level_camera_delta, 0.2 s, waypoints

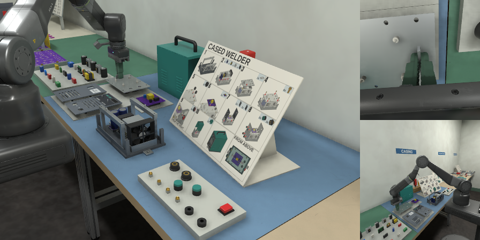R -262 495 1458, 0 100 0, -57 0 82, 3. Base. Camera 1339, 0 44 90, 100 0 0

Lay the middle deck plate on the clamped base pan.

R500470480500501500497 B500500500
